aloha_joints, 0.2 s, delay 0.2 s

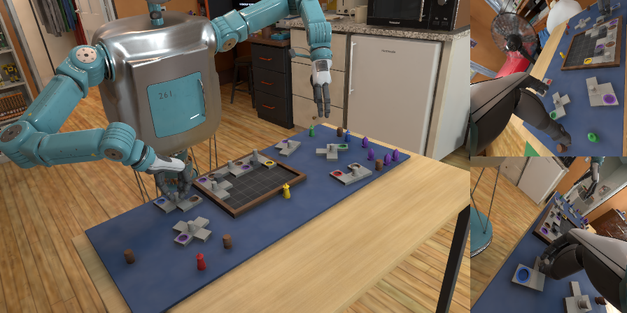R joints 60 55 -53 107 93 -68 -44, 467 -197 817, 0 0 -100, 11 99 0, 7, tips 15 36 124, 24 58 125, 7 58 125. L joints -25 112 28 116 101 -35 -2, 498 307 917, 0 0 -100, -80 60 0, 96, tips 15 12 123, 21 -106 124, 4 -106 125. Torso joints 213. Base. Camera 1234 -482 1341, -74 47 -48, 58 81 -11
[-0.443, 1.949, 0.481, 2.024, 1.771, -0.609, -0.029, 1.00, 0.015, 0.012, 0.123, 0.021, -0.106, 0.124, 0.004, -0.106, 0.125, 1.039, 0.957, -0.930, 1.867, 1.616, -1.189, -0.764, 0.07, 0.015, 0.036, 0.124, 0.024, 0.058, 0.125, 0.007, 0.058, 0.125, 0.213, 0.000, 0.000, 0.000]

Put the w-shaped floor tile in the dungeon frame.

[-0.443, 1.948, 0.481, 2.024, 1.771, -0.609, -0.030, 1.00, 0.015, 0.012, 0.123, 0.021, -0.106, 0.124, 0.004, -0.106, 0.125, 1.089, 0.962, -0.907, 1.916, 1.604, -1.214, -0.630, 0.00, 0.015, 0.043, 0.122, 0.023, 0.054, 0.124, 0.006, 0.056, 0.124, 0.213, 0.000, 0.000, 0.000]
